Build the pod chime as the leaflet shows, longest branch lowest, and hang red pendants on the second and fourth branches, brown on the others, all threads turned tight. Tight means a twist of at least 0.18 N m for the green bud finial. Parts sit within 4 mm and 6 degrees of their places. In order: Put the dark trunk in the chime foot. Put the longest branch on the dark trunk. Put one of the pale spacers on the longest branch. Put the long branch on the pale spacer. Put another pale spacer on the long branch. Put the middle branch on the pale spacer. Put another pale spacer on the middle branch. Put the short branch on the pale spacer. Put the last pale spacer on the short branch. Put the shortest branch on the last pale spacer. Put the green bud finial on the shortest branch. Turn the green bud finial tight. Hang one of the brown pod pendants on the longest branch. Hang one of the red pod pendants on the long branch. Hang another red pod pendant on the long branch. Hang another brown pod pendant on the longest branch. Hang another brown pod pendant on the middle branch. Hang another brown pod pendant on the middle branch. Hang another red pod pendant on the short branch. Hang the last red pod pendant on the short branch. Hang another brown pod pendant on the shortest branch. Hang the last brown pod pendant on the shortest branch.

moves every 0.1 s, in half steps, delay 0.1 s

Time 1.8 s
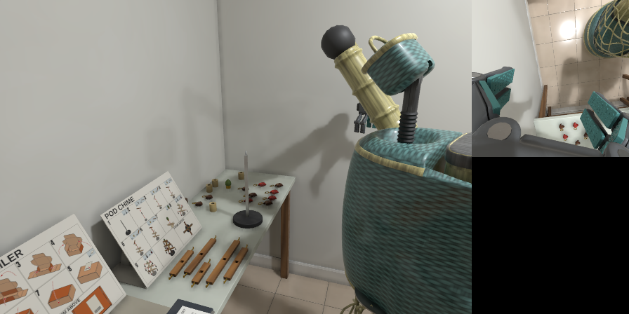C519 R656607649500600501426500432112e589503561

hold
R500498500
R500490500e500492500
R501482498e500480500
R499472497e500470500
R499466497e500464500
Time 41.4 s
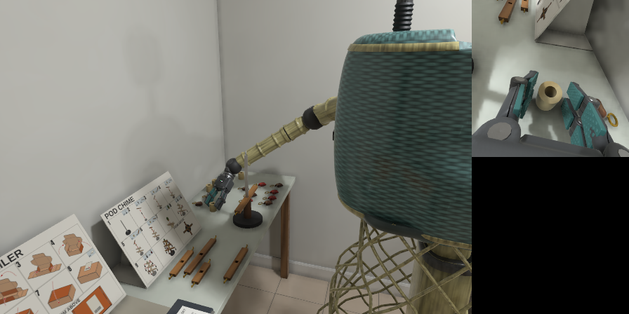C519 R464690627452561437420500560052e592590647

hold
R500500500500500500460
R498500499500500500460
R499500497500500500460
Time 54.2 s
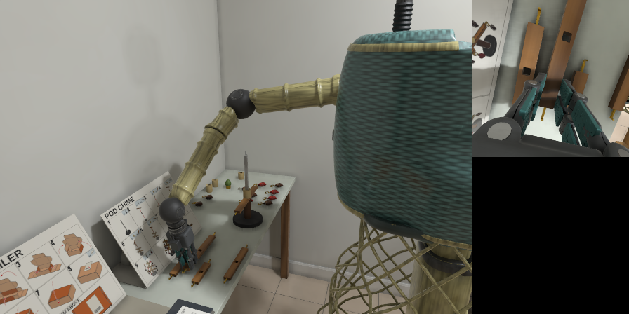C519 R447683513514598513593491463025e503550577

R540396562496470500500
R550400570496464500500
R555404576497460498500
R559406578498460499500
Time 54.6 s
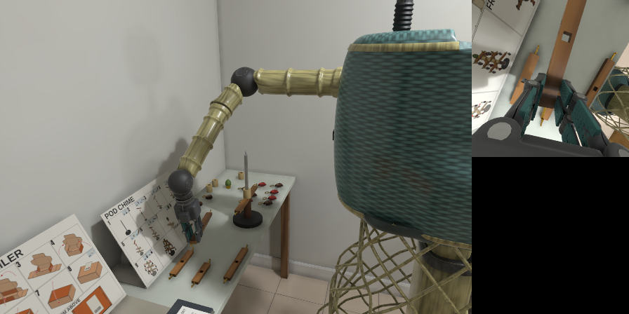C519 R456662527510599513599492486025e511529595

R562408580498460499500
R564410581498460499500e576422588
R564412581500458500500e583428585
R564414581500458500500
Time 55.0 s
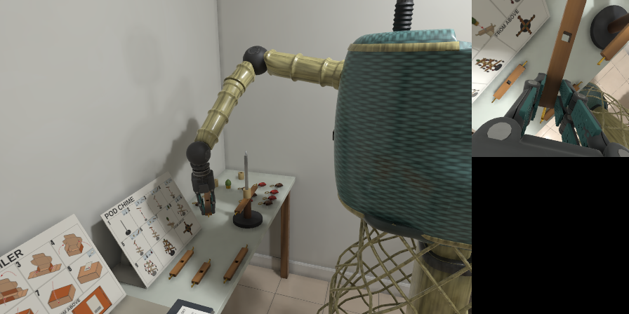C519 R469643544505599514598493516025e527512614

R566414582501458498500
R566416582503460499500
R568416583503460499500
R570418582503458499500
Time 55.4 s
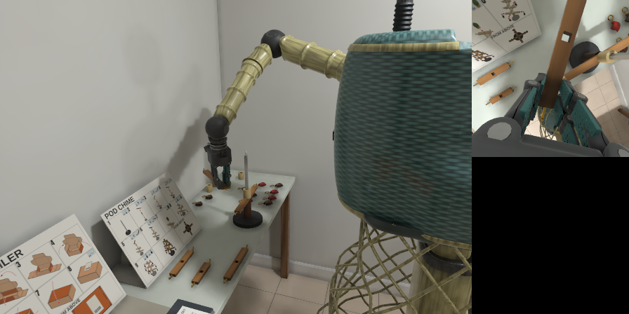C519 R483625561500599516589493545025e549498630

R570420582502458501500
R572422583503458502500
R577426583504458500500e652474560
R582434582504456500500
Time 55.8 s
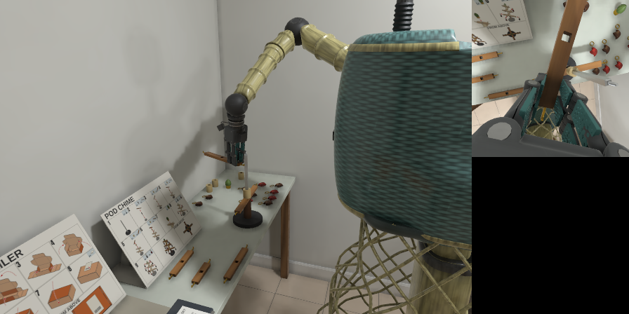C519 R498608578493598516571494570025e580489644

R584458579503454502500
R585480572502454501500
R573502554503462499500
R552514534501470498500
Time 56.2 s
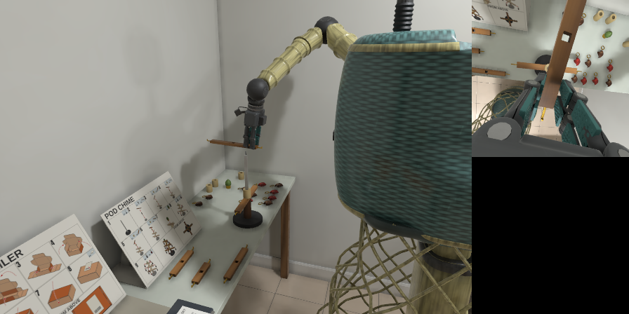C519 R516600594487598514545494589025e612494653

R525514517501482498500
R507506504
hold
hold
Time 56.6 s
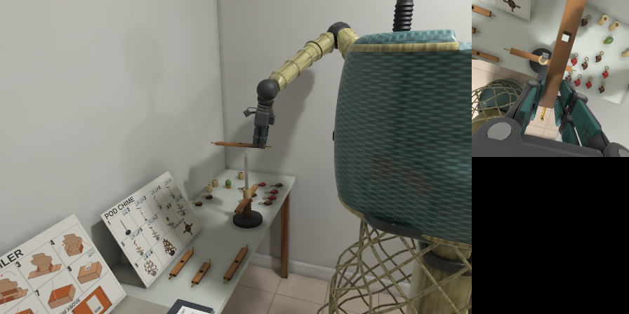C519 R521602598486598513535493594025e618496655

hold
hold
R514504480
R526506462503500499500
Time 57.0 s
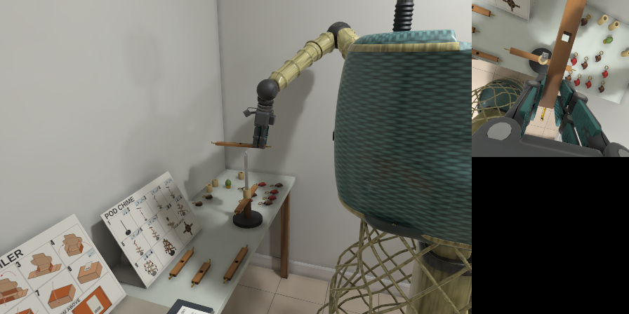C519 R521603598486598513535493593025e618496655

R527506460
R520506470
R512516484e492508502
R503526495e488516505
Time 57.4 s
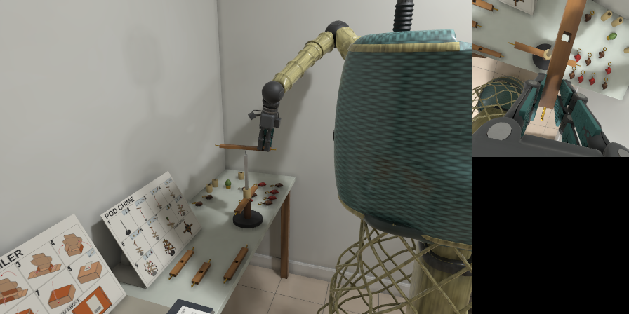C519 R527604590486598514535491593025e615496654

R500530500
R498530499
R499536497
R501544498
